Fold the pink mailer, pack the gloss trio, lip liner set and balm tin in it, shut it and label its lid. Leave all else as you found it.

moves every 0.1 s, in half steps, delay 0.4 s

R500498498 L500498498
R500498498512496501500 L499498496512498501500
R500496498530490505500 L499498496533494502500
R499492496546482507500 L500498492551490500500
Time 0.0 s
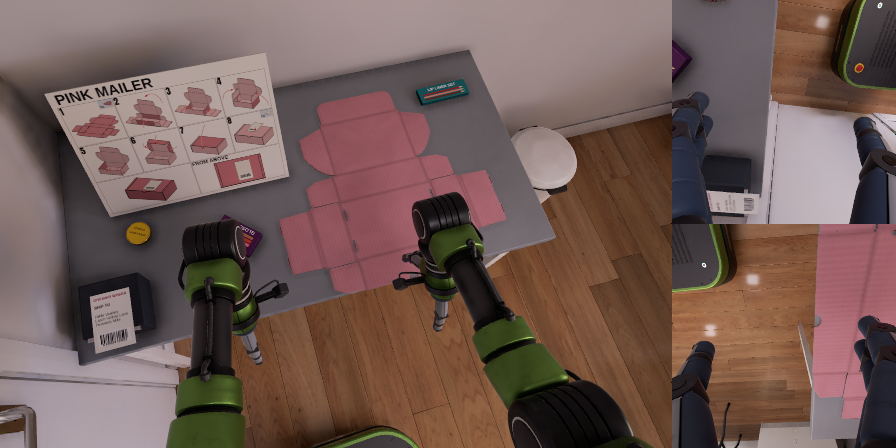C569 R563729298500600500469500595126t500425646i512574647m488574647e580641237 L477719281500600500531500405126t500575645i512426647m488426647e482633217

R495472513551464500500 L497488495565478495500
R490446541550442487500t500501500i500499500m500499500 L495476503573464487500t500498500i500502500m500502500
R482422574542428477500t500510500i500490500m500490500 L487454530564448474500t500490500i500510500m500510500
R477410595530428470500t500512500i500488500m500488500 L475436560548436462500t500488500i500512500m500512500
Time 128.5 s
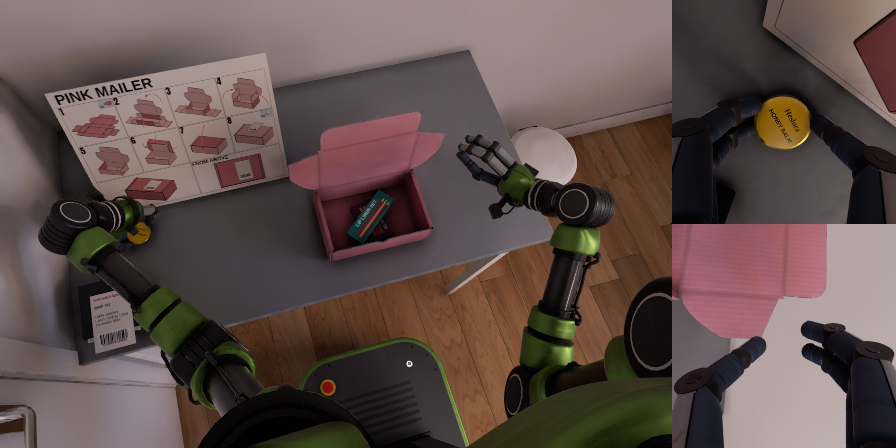C569 R582699362420506559484402489032t500475646i512524647m488524647e608713249 L408751333490599510570500571043t500531645i512473646m488468647e467701261

hold
R504498503510490490500
hold
hold
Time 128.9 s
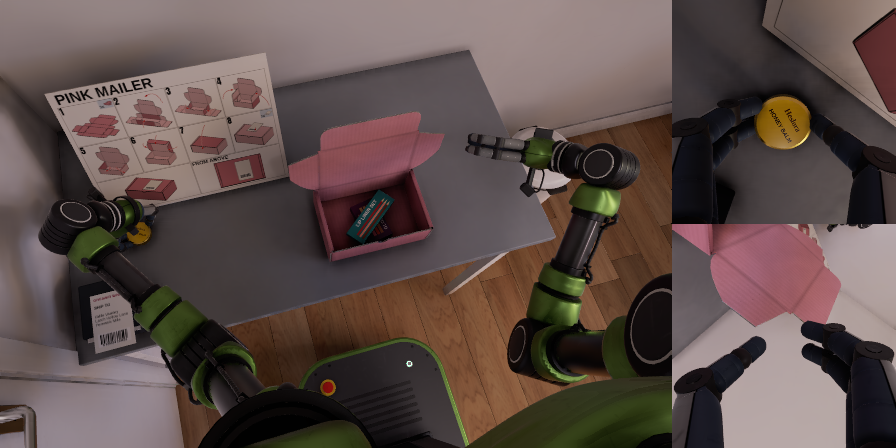C569 R586699367406525524466428440032t500475646i512524647m488524647e613713270 L408751334490599510570500571043t500531645i512473646m488468647e467701261

hold
R500504510521476476500
R496508522544452452500
R490512531560434435500
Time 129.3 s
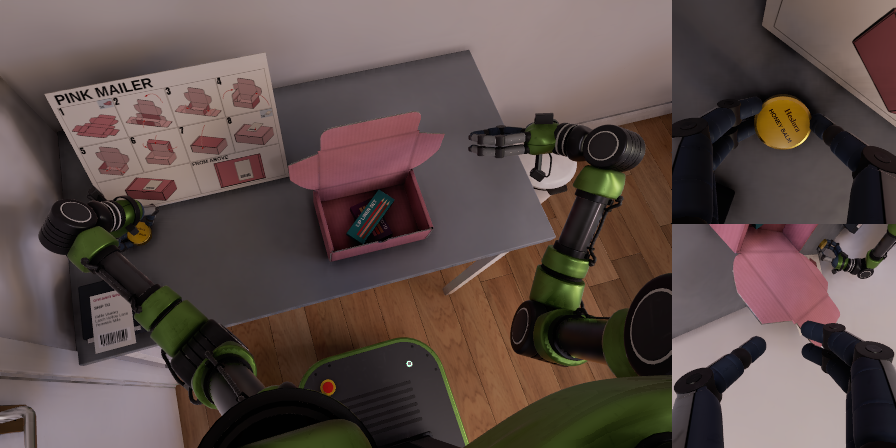C569 R587699368407534515466440428032t500475646i512524647m488524647e614712275 L408751333490599510570500571043t500531645i512473646m488468647e468701261

R485518532561432433500
R478524530550444443500
R474528527537460458500
R480522520521478476500
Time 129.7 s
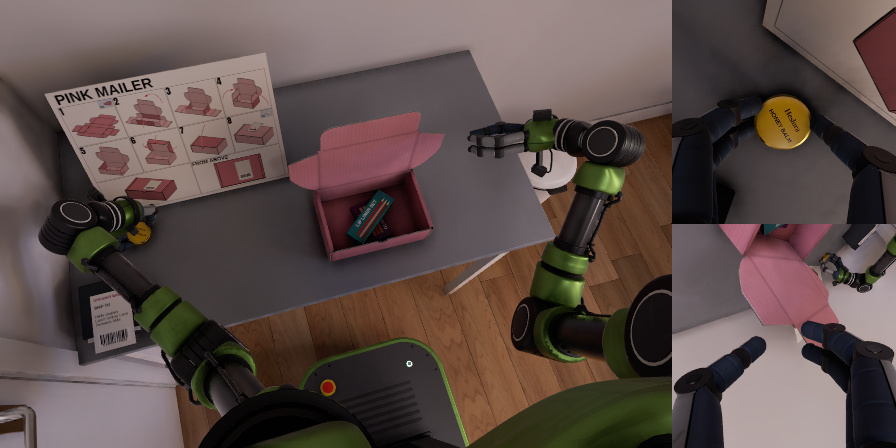C569 R587699369410542509469450419032t500475646i512524647m488524647e615712279 L408751333490599510570500571043t500531645i512473646m488468647e468701261

hold
hold
hold
hold
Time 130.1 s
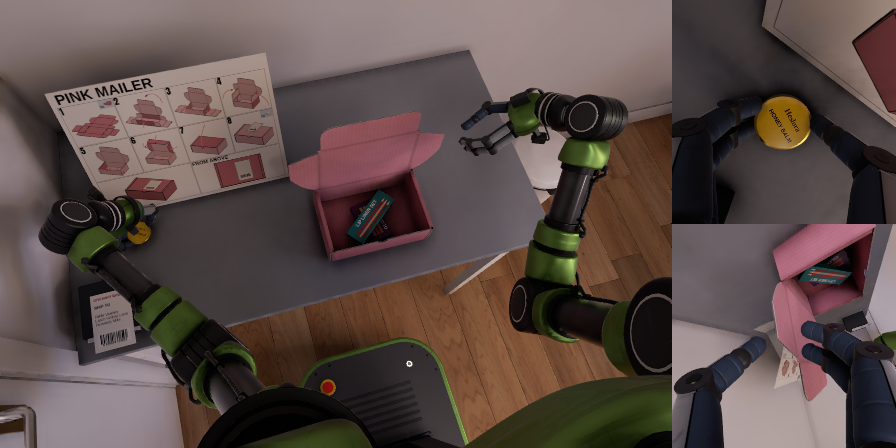C569 R584704375428569498488485402032t500475646i512524647m488524647e614710287 L408751334490599510570500571043t500531645i512473646m488468647e468701261

L505464497
L513428496
L538398495500500502500
L569394493496500501500
L604412490491500502500
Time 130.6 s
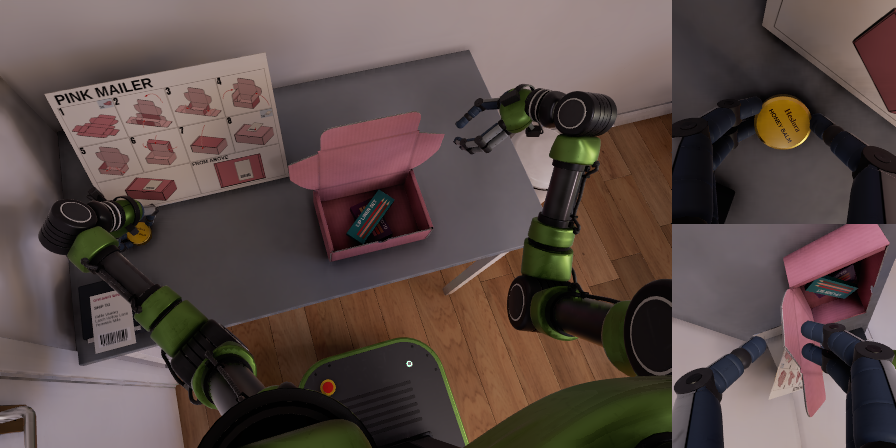C569 R583706376432573498492489401032t500475646i512524647m488524647e613710288 L408751333490599510570500571043t500531645i512473646m488468647e468701261

L627438487487498504500
L644462484485496505500
L652476484484496507500
L655482482489496506500
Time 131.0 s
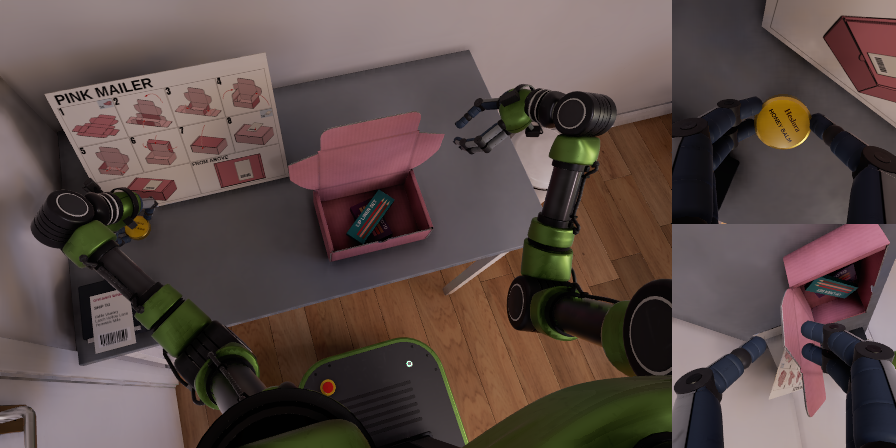C569 R582706376432573498492489401032t500475646i512524647m488524647e613710288 L411740333490599510570500571043t500531645i512473646m488468647e470702260

L655484482493496507500
L653486482497494505500
L652486486499494504500
L653486492504494501500
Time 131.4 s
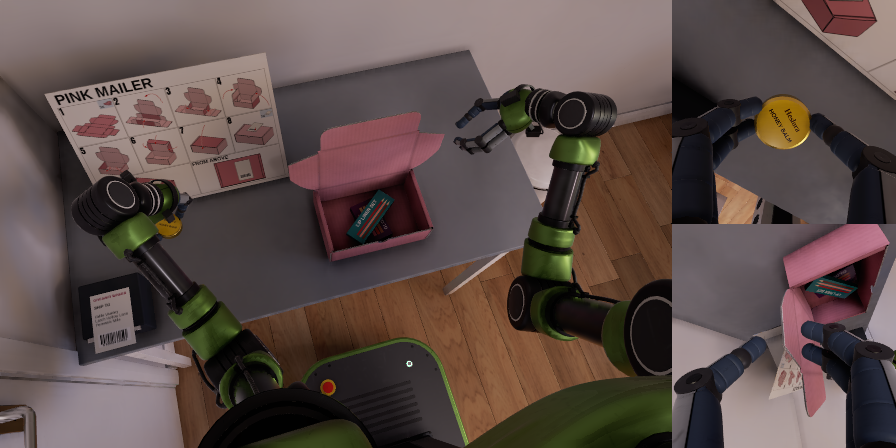C569 R583706376432573498492489401032t500475646i512524647m488524647e613710288 L434730331487599502569508572043t500531645i512473646m488468647e481707257

L651486498506496499500
L651488508509496498500
L649490518509496494500
L649490528512496490500
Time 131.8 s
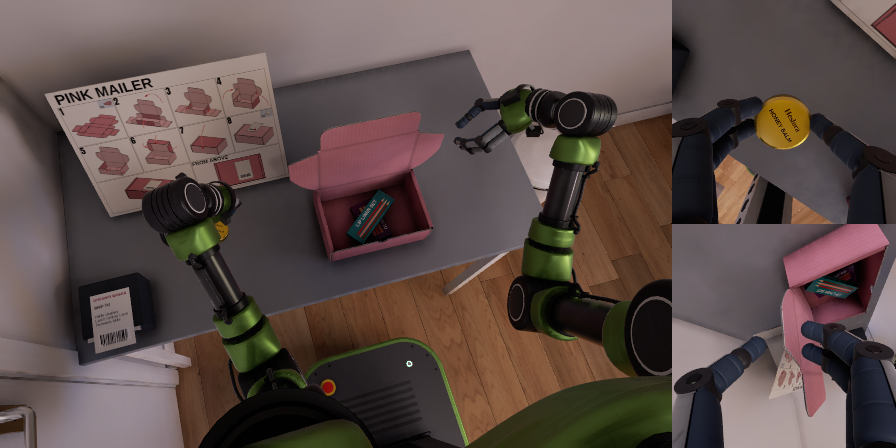C569 R583706376432573498492489401032t500475646i512524647m488524647e613710288 L459727328482598498567513573043t500531645i512473646m488468647e494711250

L646490534513498488500
L645492538512498490500
L645492539510500492500
L647494542
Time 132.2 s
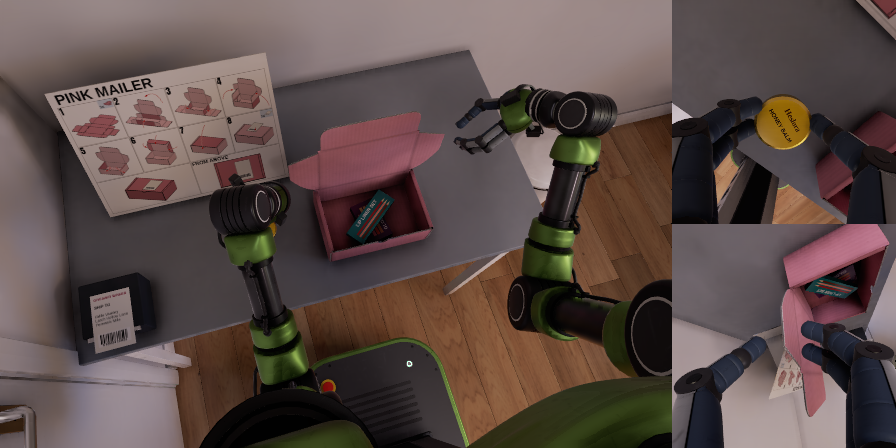C569 R583706376432573498492489401032t500475646i512524647m488524647e613710288 L484725330483598502565510576043t500531645i512473646m488468647e501713243

L647498540503500495500
L641514539
L628536534
L597562526
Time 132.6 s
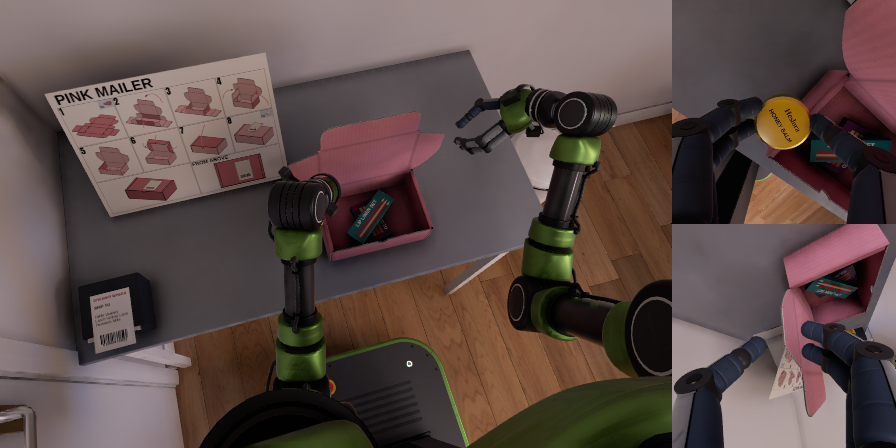C569 R583706376432573498492489401032t500475646i512524647m488524647e613710288 L508724336487599508564502577043t500531645i512473646m488468647e504713244

L564580517
L531578508
L512564502
L502544500
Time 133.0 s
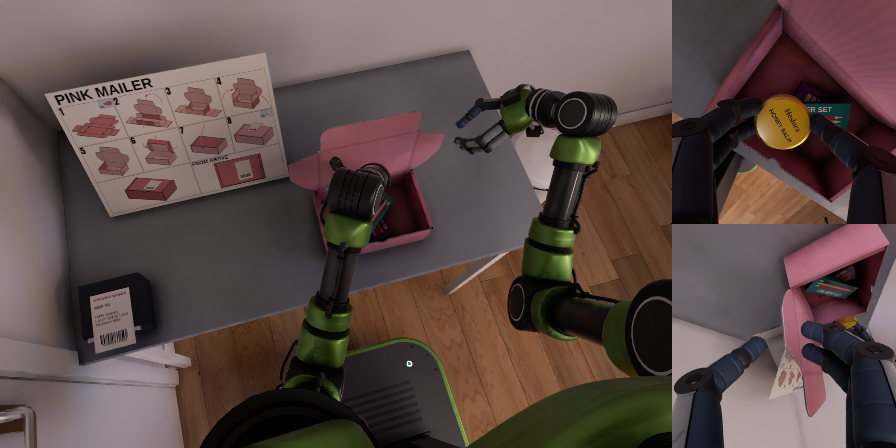C569 R583706376432573498492489401032t500475646i512524647m488524647e613710288 L531726342489599508564501577043t500531645i512473646m488468647e509711250

L498532498t500490498i500508498m500509498
L498518498t500497500i500503500m500503500
Lt500501500i500499500m500499500
Lt500502500i500498500m500498500
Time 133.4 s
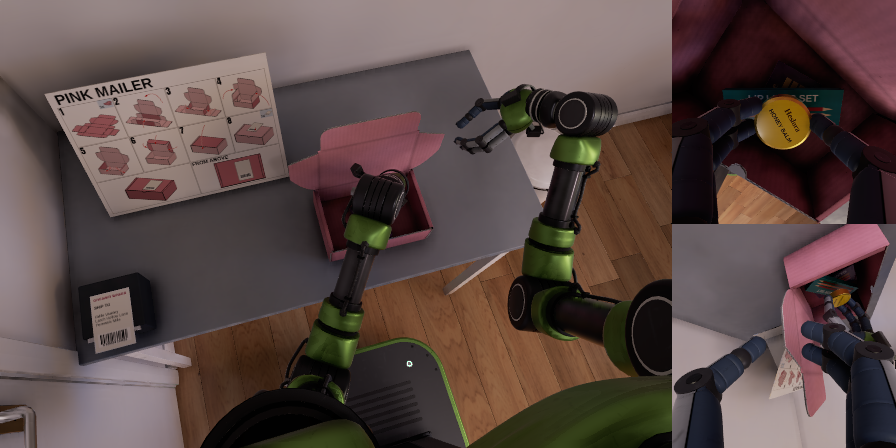C569 R583706376432573498492489401032t500475646i512524647m488524647e613710288 L539738345489599508564500577043t500531645i512473646m488468647e510712249

Lt500503500i500497500m500497500
Lt500504500i500496500m500496500
Lt500508500i500490500m500493500
Lt500506500m500495500
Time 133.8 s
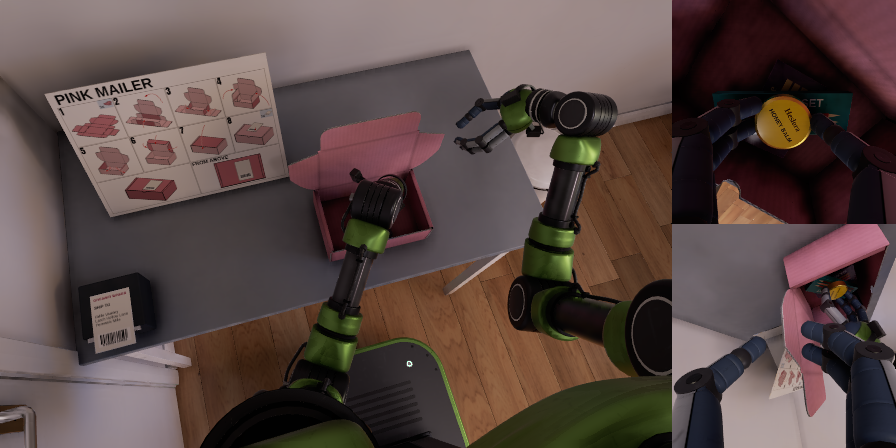C569 R583706376432573498492489401032t500475646i512524647m488524647e613710288 L539742345490599509564500577045t500532645i512472647m488468647e510712247

Li500493500
hold
hold
hold
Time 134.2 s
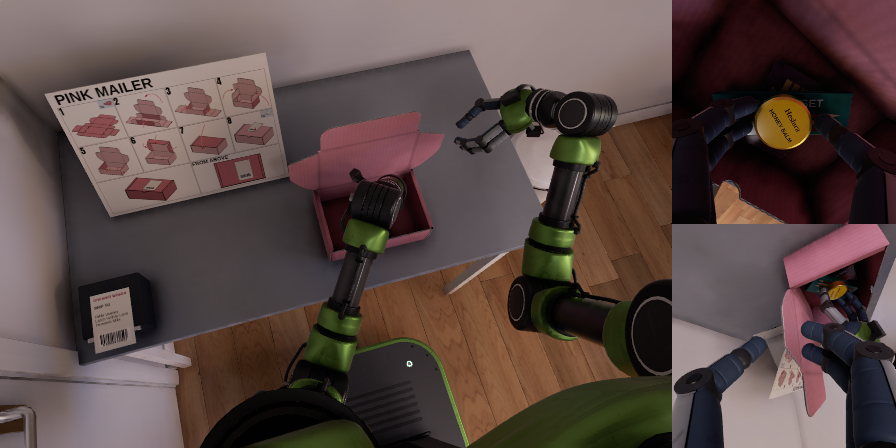C569 R583706376432573498492489401032t500475646i512524647m488524647e613710288 L539742345490599509564500577058t500539645i512465647m488462647e509712247

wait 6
L498500498
hold
hold
L497466493
L494432489
L483396482
L468386477501504504500t500496500i500504500m500504500
L460398474512524521500t500488500i500512500m500512500
L458418473525548540500t500488500i500512500m500512500
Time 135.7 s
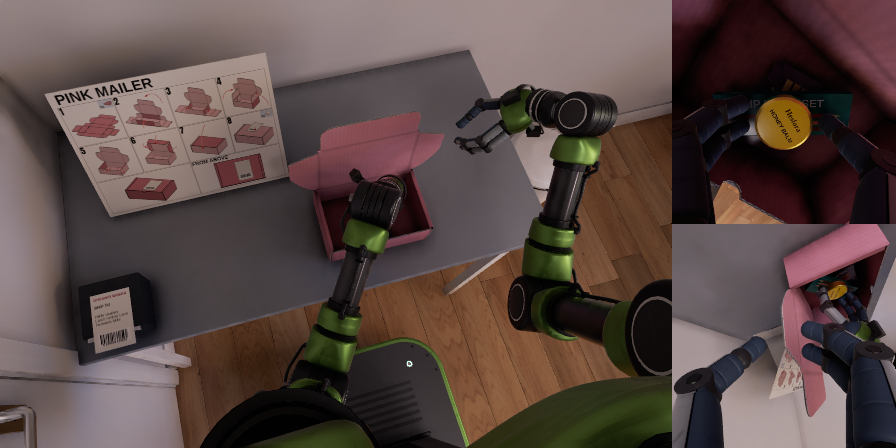C569 R583706376432573498492489401032t500475646i512524647m488524647e613710288 L539742345490599509564500577063t500541645i512460647m488461647e509712247

L462440474535570558500t500488500i500512500m500512500
L462452474541582569500t500496499i500503499m500503499
L462460476544588576500t500498500i500503500m500503500
L460464476545590580500t500497499i500503499m500503499
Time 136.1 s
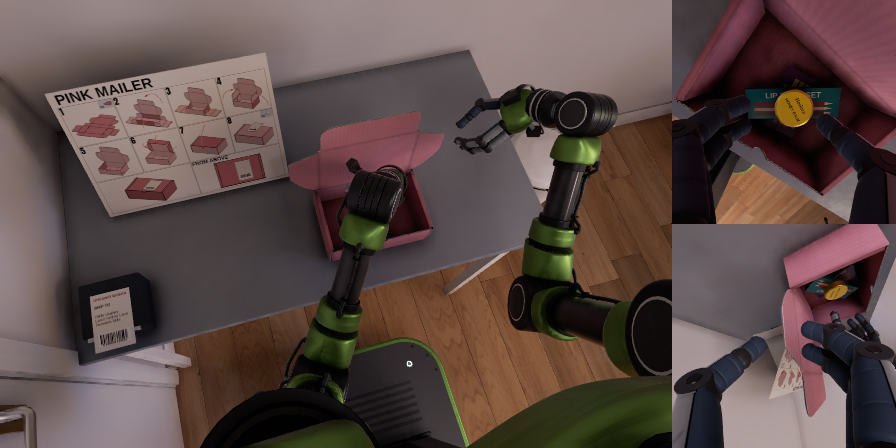C569 R583706376432573498492489401032t500475646i512524647m488524647e613710288 L535725342487599511566500575055t500537645i512464647m488464647e510711250

L458468477545590582500t500492499i500507499m500507499
L454468476545590582500t500499500i500501500m500501500
L451470478544590584500t500495499i500504499m500504499
L449472478542588584500t500503501i500498501m500498501
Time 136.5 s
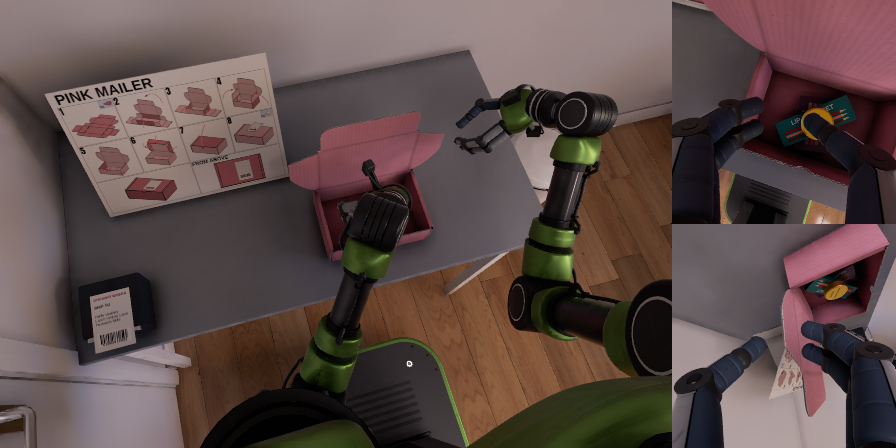C569 R583706376432573498492489401032t500475646i512524647m488524647e613710288 L528716339466584542589515543036t500527645i512474646m488474646e508713240

L449474480542586586500
L449474481540584586500
L450476484538582585500m500499500
L450476486536578583500
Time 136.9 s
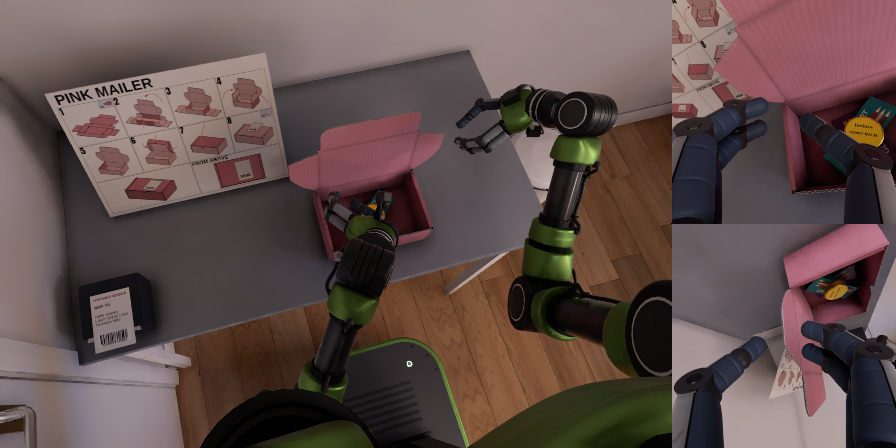C569 R583706376432573498492489401032t500475646i512524647m488524647e613710288 L521710336465552578586551505028t500523644i512478646m488478646e501713220

R500500498 L449478490534578584500
L446480493534578586500
L444482497533580590500
L440484502534580593500
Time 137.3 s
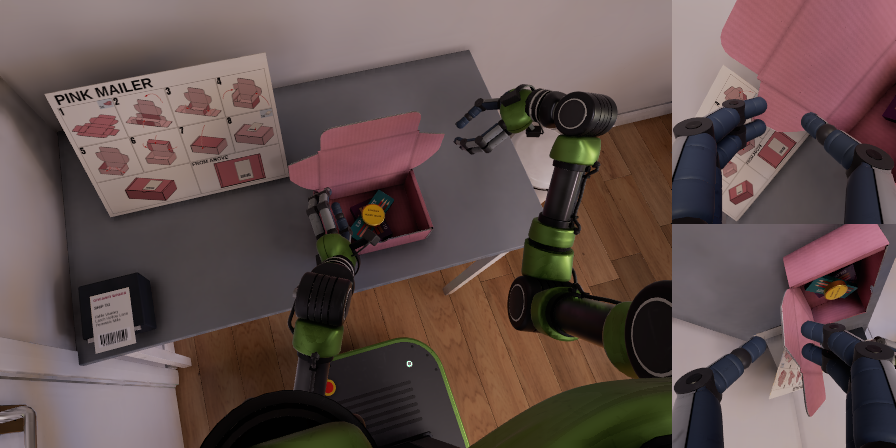C569 R583706376432573498492489401032t500475646i512524647m488524647e613710288 L513705334491520597550586487031t500525645i512476647m488476647e502709202

L439488508532580594500
L440492516532580596500
L444500523529580598500
L449506529529578600500
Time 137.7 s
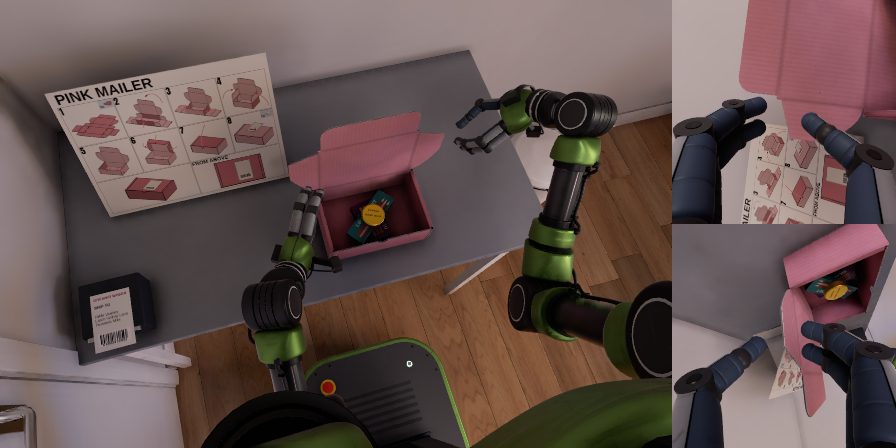C569 R583706376432573498492489401032t500475646i512524647m488524647e613710288 L505701333529506596499600494031t500525645i512476647m488476647e513709203

L462508525522562582500
L478506516514538552500
hold
hold
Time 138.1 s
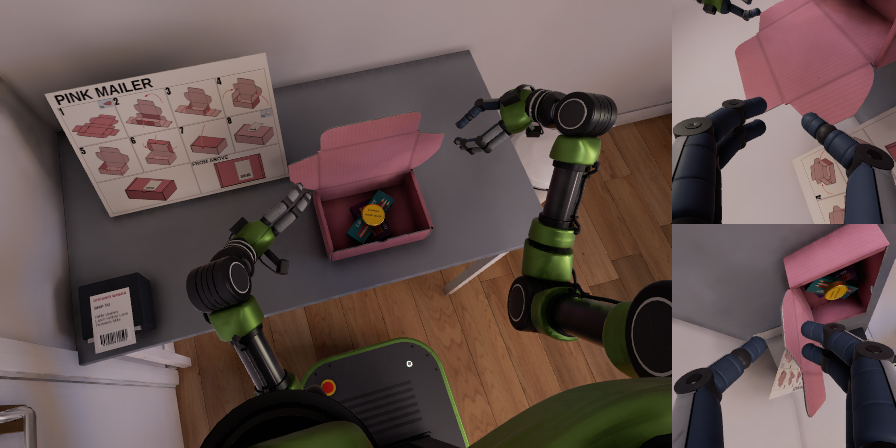C569 R583706376432573498492489401032t500475646i512524647m488524647e613710288 L497700335563516576452585523031t500525645i512476647m488476647e510713222

hold
hold
L491506513506524532500
L486514528514548564500
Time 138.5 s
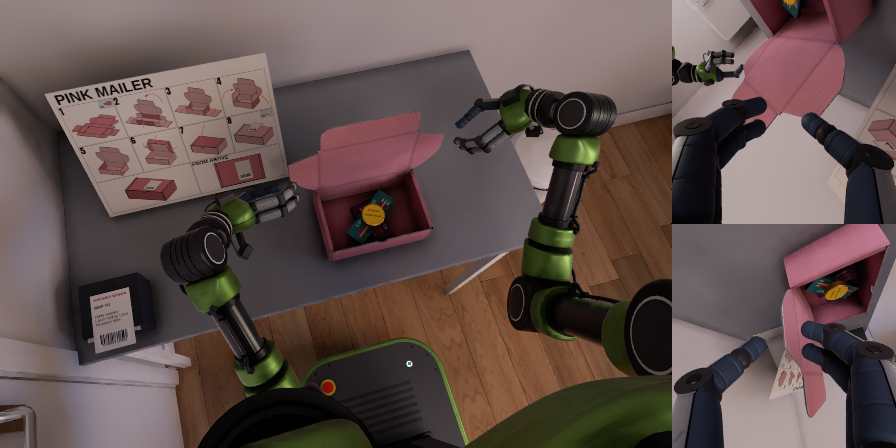C569 R583706376432573498492489401032t500475646i512524647m488524647e613710288 L492702338573534559435561546031t500525645i512476647m488476647e503713233

L481520541519564588500
L483526544519566589500
L485530546514552574500
L487532542510538553500
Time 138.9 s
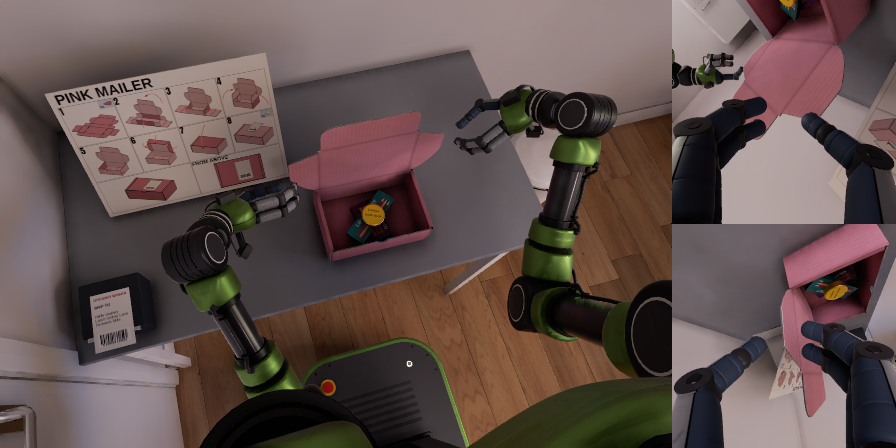C569 R583706376432573498492489401032t500475646i512524647m488524647e613710288 L492702339574536557434558548031t500525645i512476647m488476647e503713234

L492524531506520530500
hold
hold
hold
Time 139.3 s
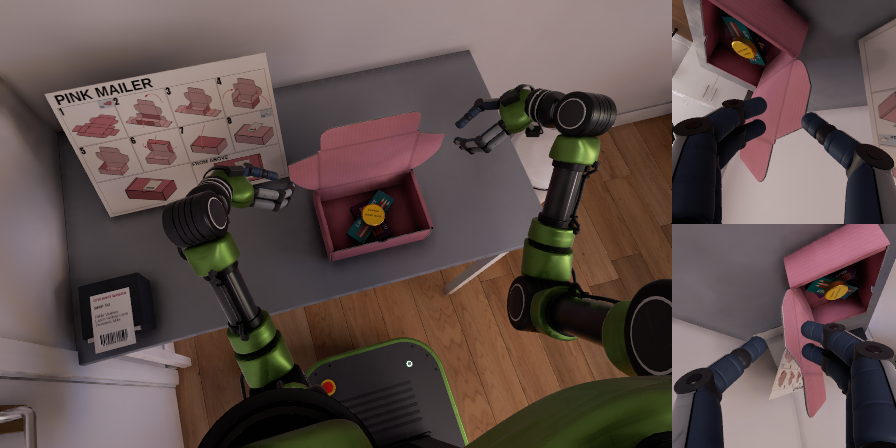C569 R583706376432573498492489401032t500475646i512524647m488524647e613710288 L489707345566565537438520575031t500525645i512476647m488476647e497712246

hold
hold
R498498500 L498500500 B499500500
R497498504 L497500504 B498499500
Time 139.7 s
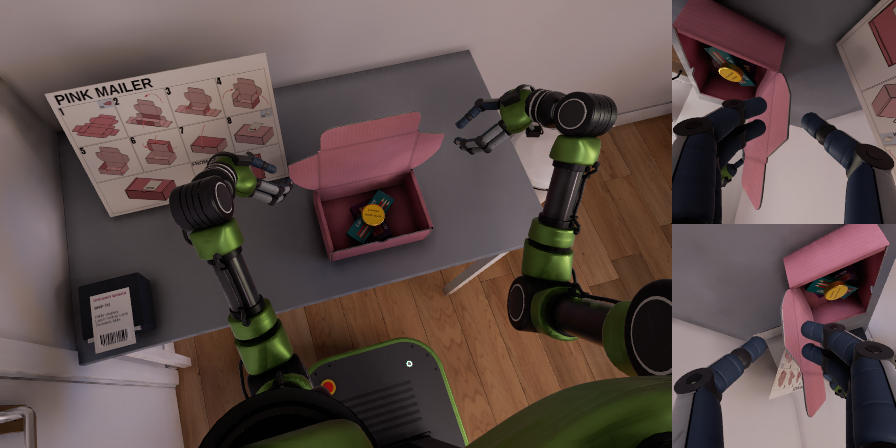C569 R583706376432573498492489401032t500475646i512524647m488524647e613710288 L488710349560573533443511581031t500525645i512476647m488476647e496711249

R495498505 L494498507 B496499500
R494498509 L494498509 B494498500
R491498513 L491498513 B492498500
R489498516 L489498514 B491497500
R488498520 L486498520 B489497500
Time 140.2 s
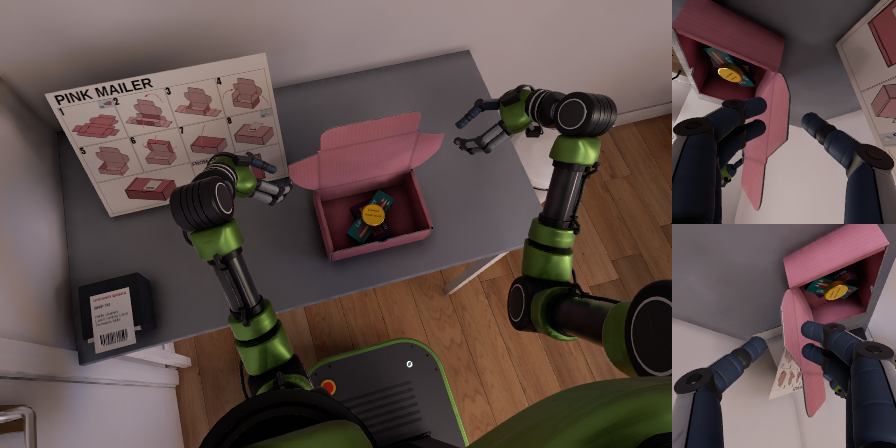C569 R583706376432573498492489401032t500475646i512524647m488524647e613710287 L488711349560573533442511581031t500525645i512476647m488476647e496711249

R485498524 L485498524 B488497500
R485498525 L483498525 B487497500
R482500527 L482498527 B486496500
R480498531 L480498531 B484496500
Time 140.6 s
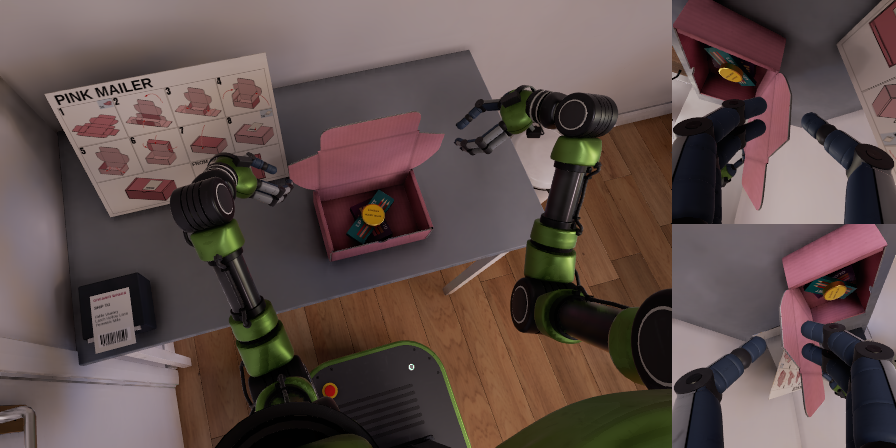C569 R583706376432573498492489401032t500475646i512524647m488524647e615709287 L488710349560573533442511581031t500525645i512476647m488476647e497711248

R479498533 L482498531 B484496500
R479498533 L479498533 B484496500
R479498533 L479498533 B483495500
R479500534 L477500534 B483495500
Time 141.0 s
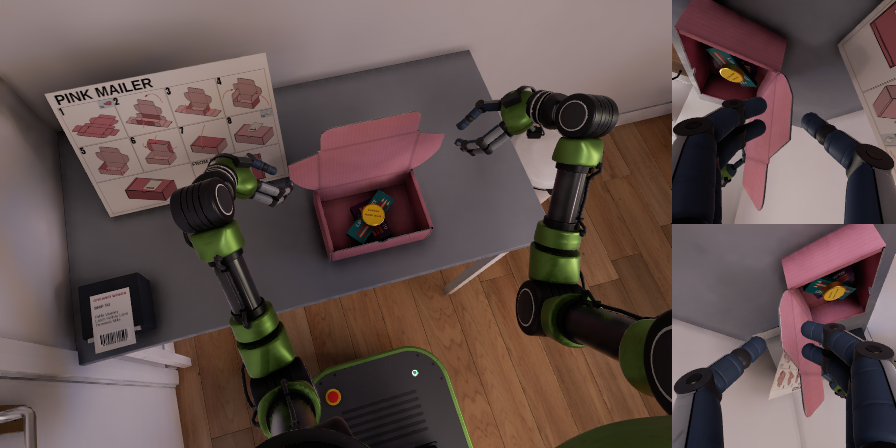C569 R583706375432573497492489401032t500475646i512524647m488524647e617708285 L488711349560573533442511581031t500525645i512476647m488476647e497710247

R479498533 L479498533 B483495500
R479498533502500500500 L479498533500500502500 B484496501
R479498533 L479498533 B484496501
R480498531 L479498533 B485496500
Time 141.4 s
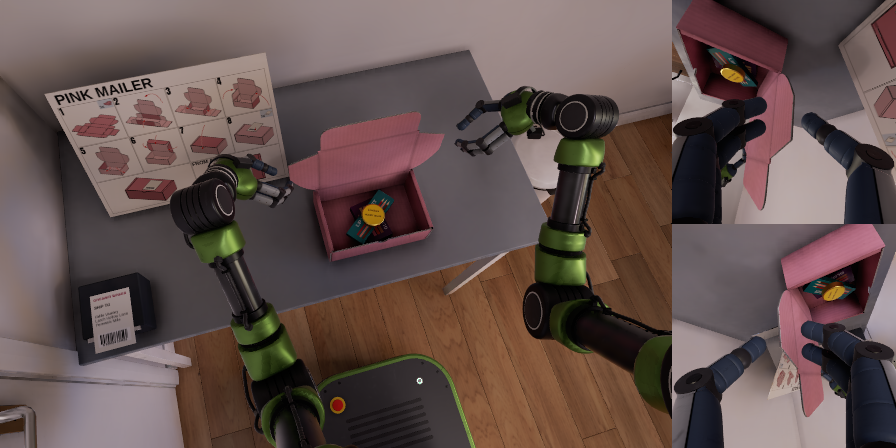C569 R583706375432573497492489401032t500475646i512524647m488524647e619706284 L488711348560573533443511581031t500525645i512476647m488476647e498708246

R479498531 L479498531 B485496500
R482498527 L482498527 B486496500
R485498525 L483498523 B488497500
R485498522 L485498522 B489497500
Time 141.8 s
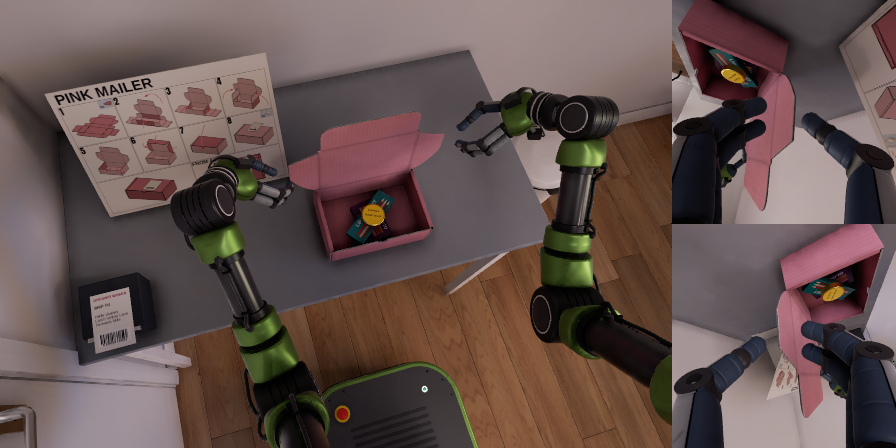C569 R583706375432573497492489401032t500475646i512524647m488524647e622704283 L488710348560573533442511581031t500525645i512476647m488476647e499705245

R488498520 L486500520 B491498500
R489498516 L489500516 B492498500
R492498511 L491498513 B494498500
R494498509 L494498509 B495498500
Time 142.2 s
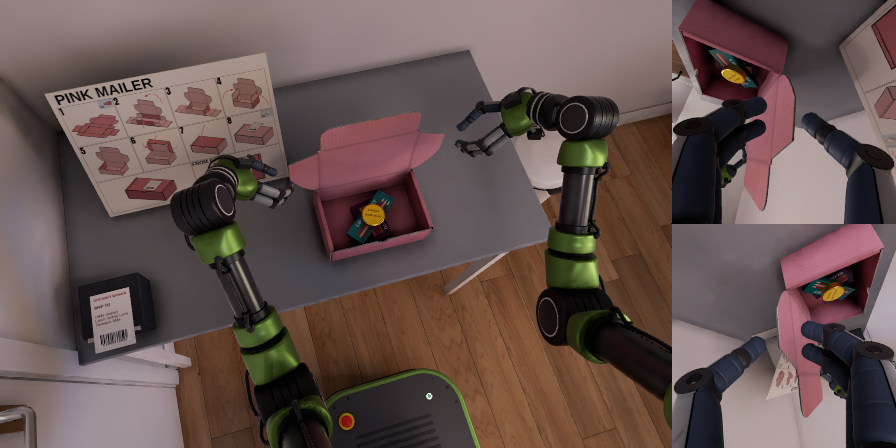C569 R583706375432573498492490401032t500475646i512524647m488524647e624702281 L488710348560573533442511581031t500525645i512476647m488476647e500703244

R497498505 L497498505
hold
hold
hold
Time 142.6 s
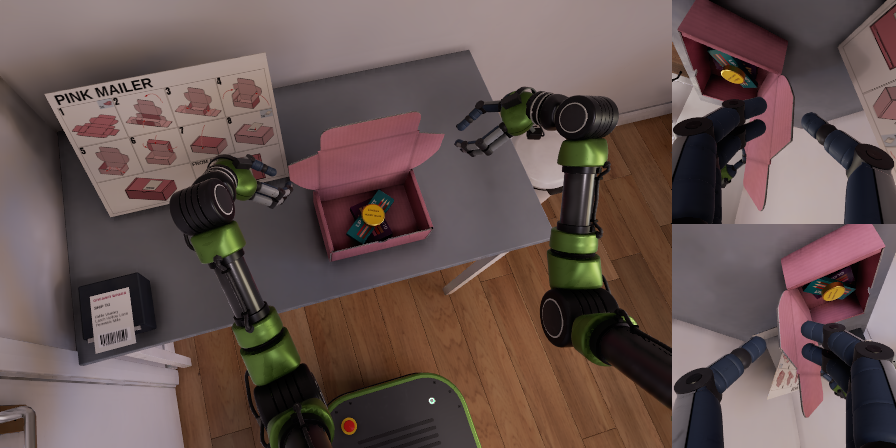C569 R583706375432573498492490401032t500475646i512524647m488524647e625701281 L488711348560573533442511581031t500525645i512476647m488476647e500702244

hold
R501498496
hold
hold
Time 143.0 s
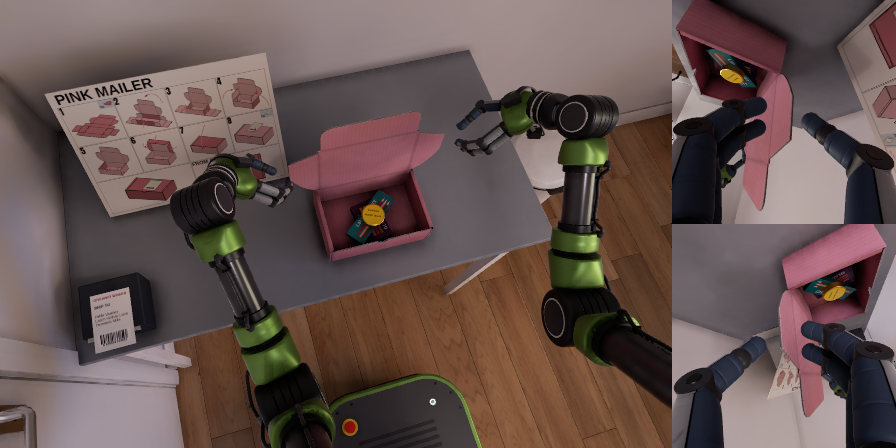C569 R583706375432573498492490401032t500475646i512524647m488524647e625700281 L488711348560573533442511581031t500525645i512476647m488476647e500701244

hold
R480520498 L516520509
R462540496t500504500i500495500m500495500 L535538519502500500500t500496500i500504500m500504500
R452550494t500505500i500494500 L544550523t500495500i500505500m500505500
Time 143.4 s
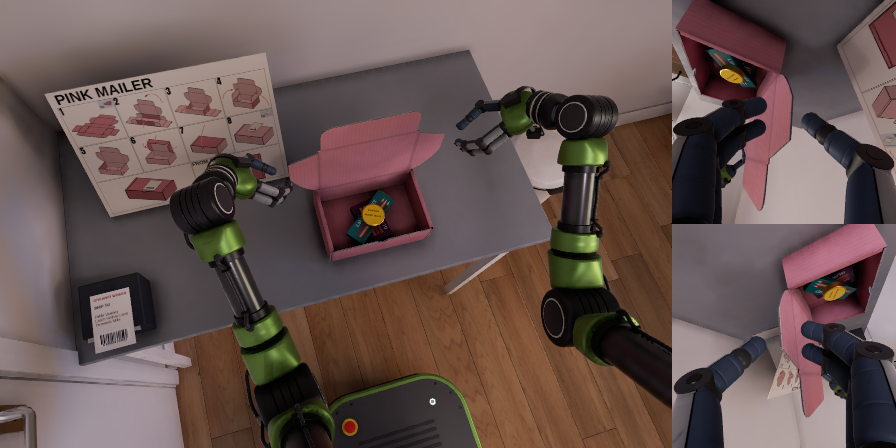C569 R583706375432573498492490401032t500475646i512524647m488524647e625701281 L488710348560573533442511581031t500525645i512476647m488476647e500701244

R456546495500502500500t500505500m500495500 L542548523i500505500m500505500
R467534493t500505500i500494500m500494500 L532534515t500495500i500505500m500505500
R477524493t500505500i500494500m500495500 L523524509t500495500i500505500m500505500
R483518494t500505500i500494500m500494500 L517516506t500495500i500505500m500505500
R487514495t500505500i500494500m500494500 L514514503t500495500i500505500m500505500
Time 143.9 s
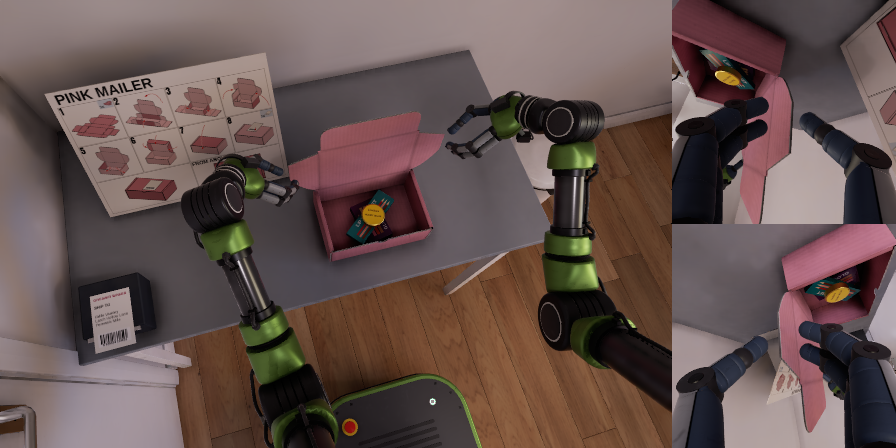C569 R578711375432573498492490401026t500478646i512521647m488521647e623701279 L492715351560573533442510581026t500522645i512479647m488479647e503702244

R491510496t500505500i500494500m500494500 L510510502t500495500i500505500m500505500
Rt500505500i500494500m500494500 L506506499t500495500i500505500m500505500
Rt500505500i500494500m500494500 Lt500495500i500505500m500505500
Rt500501499i500498499m500498499 Lt500498500i500506500m500502500
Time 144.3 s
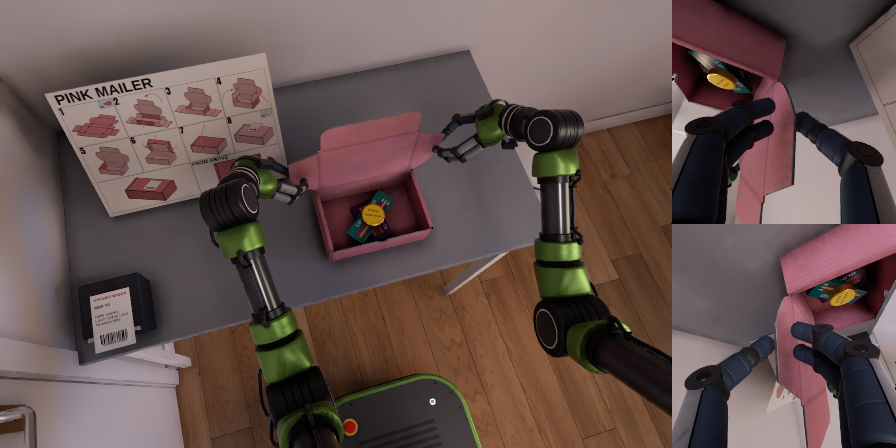C569 R574716374432573498492490401014t500483646i512514647m488515647e622702277 L496720353560573533442510581014t500516645i512484647m488484647e505703243

Rt500510495i500493496m500492496 Lt500501500i500506500m500500499
R501500496t500519490i500487493m500485492 L501498496502498500500t500494497i500503498m500505498
R503500486506502501500t500525485i500483490m500480489 L504500489506498501500t500484493i500509495m500512495
R505498475511506504500t500523487i500485492 L509498477512494502500t500476487i500515491m500519492
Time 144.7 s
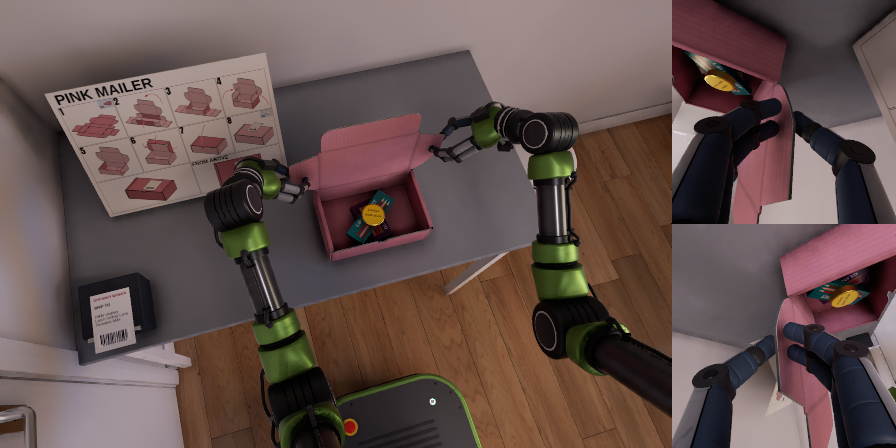C569 R572717374432573498491490401004t500488646i512507647m488509647e621703277 L497722354560573533442510581004t500511646i512490647m488489647e505703243

R504498462515514505500i500484492m500480490 L515498468514486503500t500476486i500517490m500520490
R503498456513524505500 L520498463512476500500
R497500453507536504500 L526498464508464500500t500478487i500517491m500520490
R490500451501548504500 L530500465505452497500
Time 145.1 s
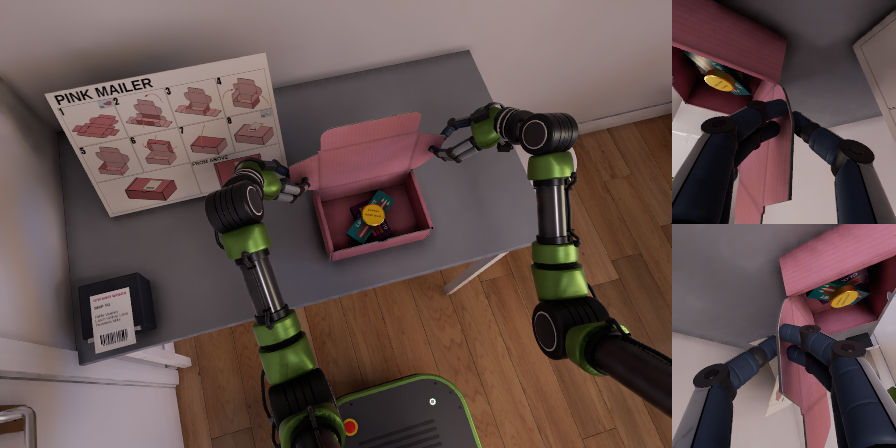C569 R572717374431573499492490401000t500491644i512504645m488508646e621703276 L497722353559573535442509581000t500509645i512494646m488490646e506703242

R482504449501558506500 L537502471503442495500m500519491
R474504448500564510500 L544504472506436493500
R470508449504566511500 L548504477510434492500
R467508452507564514500t500521488i500482490m500484491 L547506481514434493500
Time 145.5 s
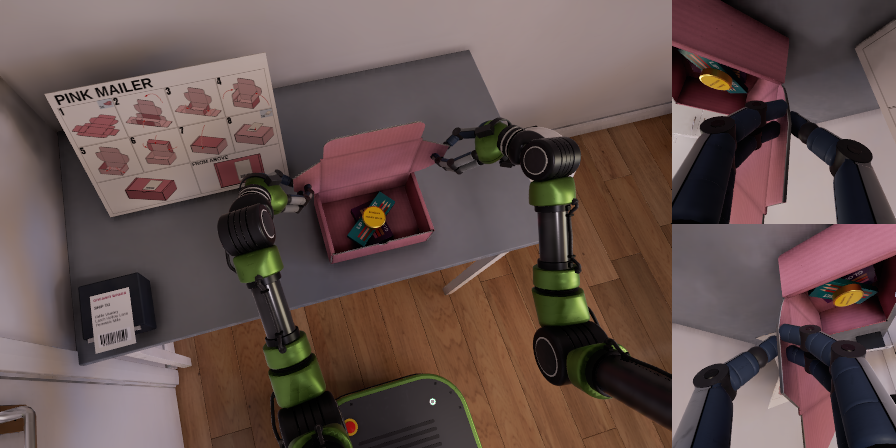C569 R573717368431571511481497402000t500491644i512504645m488507646e622708265 L500722348554571545433503574000t500508644i512495645m488491646e510708233

R466510456511562515500 L544508484518438493500t500479488i500519490m500516492
R467510461513556517500t500520489i500480489m500485492 L541508488520444494500
R468510467515544515500 L538508491522456494500
R471512474520530514500i500478488 L534508495523470497500i500521489
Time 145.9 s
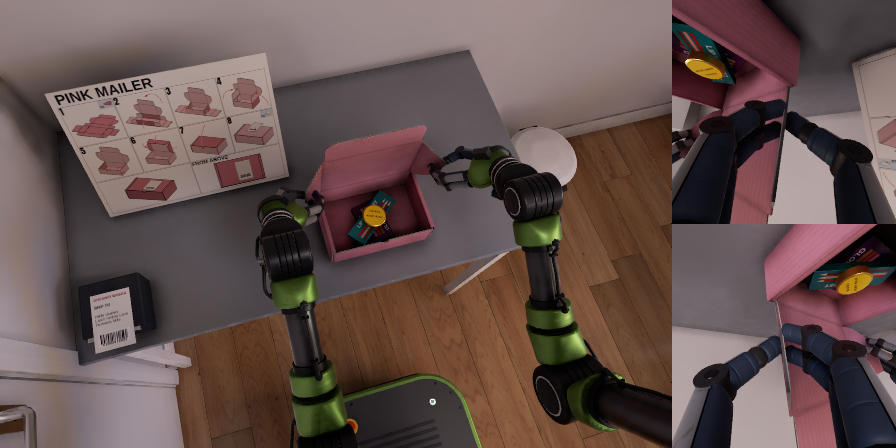C569 R571718361436569534449495414000t500491644i512505646m488505645e622712250 L505723344538568563412504548000t500507644i512494646m488493645e517712221

R479520475530518514500 L528516491532482502500
R489530473540510514500 L521524488541490508500
R498538471548504514500t500520490i500476487m500487493 L516530483545496511500
R504540470552500515500 L512532480545500511500t500480489i500523487
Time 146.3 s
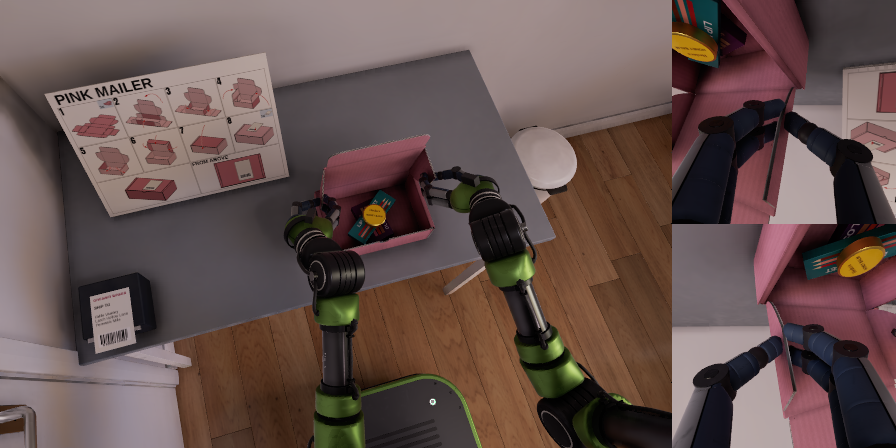C569 R566719355446561558425495435000t500492643i512507646m488504645e624713240 L510724342517561578402505518000t500507643i512493646m488494645e521713212

R505540475550498514500 L508532483537502510500
R504538480545496511500 L505528487529504508500
R505532485537496510500 L502524490521504506500
R504526489529496508500 L502520492515502505500
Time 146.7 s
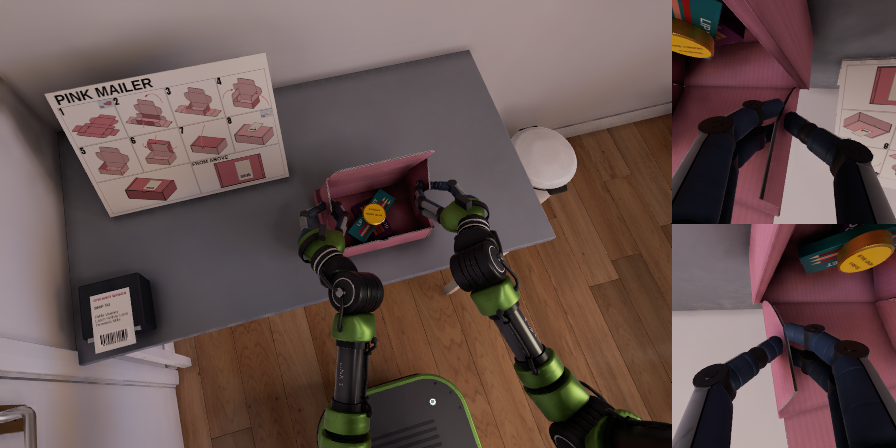C569 R565723351448544573419500442000t500492643i512508646m488504645e629713231 L513727340507545589400500509000t500507643i512492646m488494645e522713204

R502518492520498504500t500519490i500475486 L501514494
hold
L500502498502502500500
R498502498
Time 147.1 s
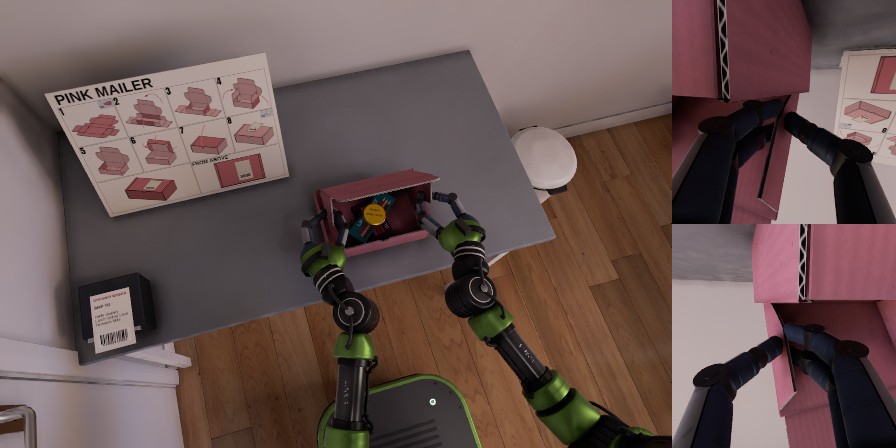C569 R566728348445521581419509442000t500492643i512507646m488504645e634713225 L514731338507528596401493509000t500507643i512492646m488494645e521713197

L500500498
hold
Rt500510496i500487494m500493497 Lt500481490i500524486
Rt500501500i500499500m500499500
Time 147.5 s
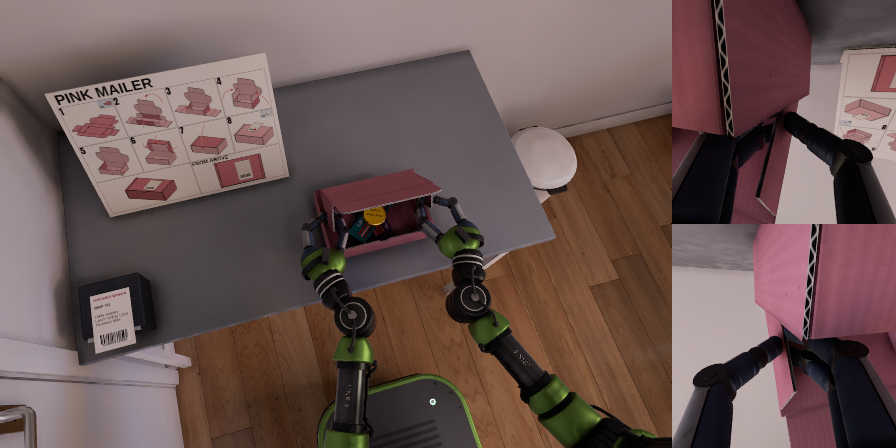C569 R566730348444513582419512443000t500492643i512507646m488504645e635713224 L514733338506524597401492509000t500507643i512492647m488494645e521713196

Rt500499500i500501500m500501500
Rt500498500i500503500m500503500
R500500500t500497499i500503499m500504499
R502500500500502500500t500493500i500508499m500509500
R509496484t500491501i500507500m500509501
R521494455t500492502
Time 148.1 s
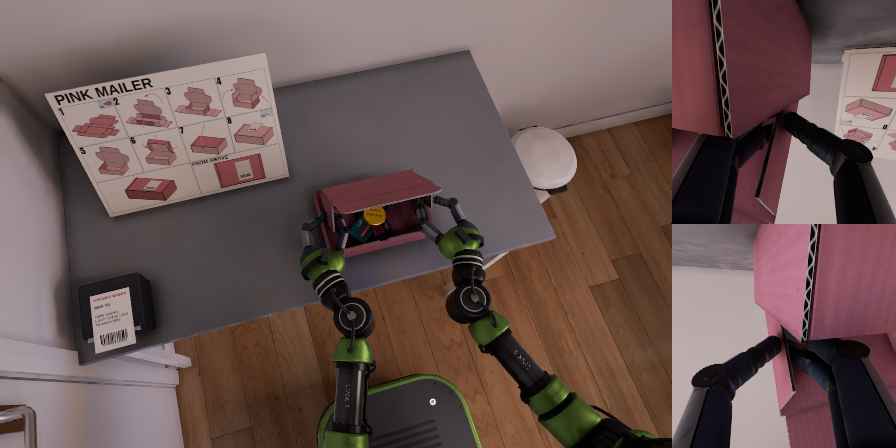C569 R566730347444513582419513443001t500489644i512509647m488506646e635713224 L514733338507524597401492509000t500507643i512492647m488494645e521713196

R535490428t500498502m500504501
R550490416t500501501
R562484425t500493500i500510500m500511500 L500502498498500502500i500525485
R570474445t500483500i500519500m500519500 L500504498496500499500
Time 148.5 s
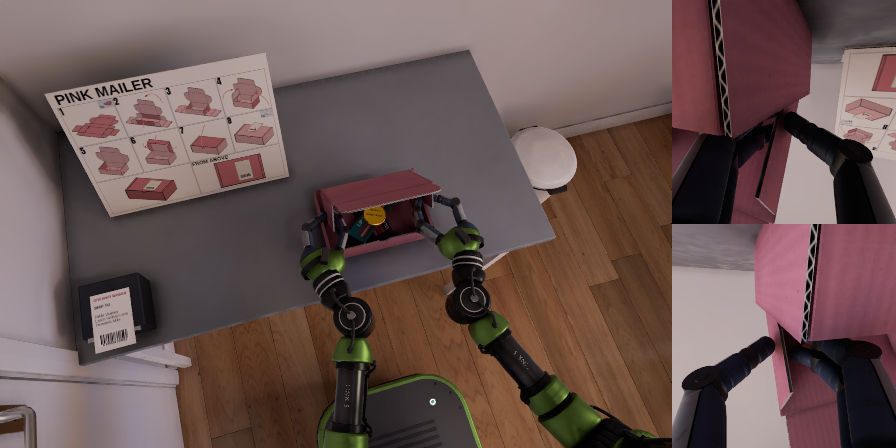C569 R567730347445513582419513443016t500482644i512515646m488514646e635713224 L514733338507524597401492509000t500507643i512492647m488494645e521713196

R571450470499502496500i500518500m500518500 L500506498492500498500
R567420493497506487500 L500508498490500498500
R553394509489512475500t500496500 L502510498488502498500
R535378519479514463500 L502512498488502498500
